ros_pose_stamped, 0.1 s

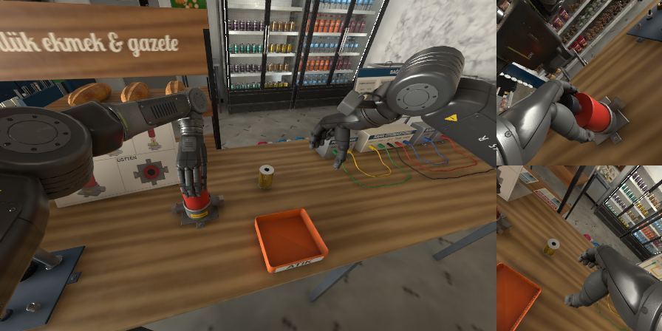R 508 -254 245, 0 0 -100, 98 21 0, 77, tips 15 1 124, 21 93 125, 4 93 125, -12 94 122, -27 95 107. L 543 111 141, 0 0 -100, 100 -3 0, 83, tips 15 3 124, 21 -95 125, 4 -96 125, -12 -96 122, -27 -93 108. Base. Camera 178 -12 498, 76 -9 -64, -11 -99 2
right_pose: {position: {x: 0.5077, y: -0.2545, z: 0.2452}, orientation: {x: -0.628, y: -0.778, z: 0.001, w: 0.001}}
right_gripper: {position: 0.0770}
right_thumb: {thumb_x: 0.0152, thumb_y: 0.0010, thumb_z: 0.1243}
right_index: {index_x: 0.0210, index_y: 0.0928, index_z: 0.1254}
right_middle: {middle_x: 0.0040, middle_y: 0.0933, middle_z: 0.1253}
right_ring: {ring_x: -0.0124, ring_y: 0.0937, ring_z: 0.1217}
right_little: {little_x: -0.0272, little_y: 0.0946, little_z: 0.1070}
left_pose: {position: {x: 0.5428, y: 0.1106, z: 0.1406}, orientation: {x: -0.716, y: -0.698, z: 0.001, w: 0.001}}
left_gripper: {position: 0.0832}
left_thumb: {thumb_x: 0.0151, thumb_y: 0.0025, thumb_z: 0.1244}
left_index: {index_x: 0.0209, index_y: -0.0955, index_z: 0.1251}
left_middle: {middle_x: 0.0038, middle_y: -0.0959, middle_z: 0.1254}
left_ring: {ring_x: -0.0124, ring_y: -0.0964, ring_z: 0.1217}
left_little: {little_x: -0.0270, little_y: -0.0926, little_z: 0.1079}
base: {forward: 0.0000, left: 0.0000, turn_left: 0.000}

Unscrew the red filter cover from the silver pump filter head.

right_pose: {position: {x: 0.5080, y: -0.2544, z: 0.2447}, orientation: {x: -0.628, y: -0.778, z: 0.001, w: 0.001}}
right_gripper: {position: 0.0769}
right_index: {index_x: 0.0210, index_y: 0.0923, index_z: 0.1255}
right_ring: {ring_x: -0.0125, ring_y: 0.0933, ring_z: 0.1217}
right_little: {little_x: -0.0272, little_y: 0.0949, little_z: 0.1076}
left_pose: {position: {x: 0.5431, y: 0.1097, z: 0.1406}, orientation: {x: -0.701, y: -0.713, z: 0.001, w: 0.002}}
left_gripper: {position: 0.0629}
left_thumb: {thumb_x: 0.0151, thumb_y: -0.0095, thumb_z: 0.1244}
left_index: {index_x: 0.0209, index_y: -0.0825, index_z: 0.1251}
left_middle: {middle_x: 0.0038, middle_y: -0.0839, middle_z: 0.1254}
left_ring: {ring_x: -0.0124, ring_y: -0.0844, ring_z: 0.1217}
left_little: {little_x: -0.0279, little_y: -0.0872, little_z: 0.1096}
base: {forward: 0.0001, left: 0.0000, turn_left: 0.000}
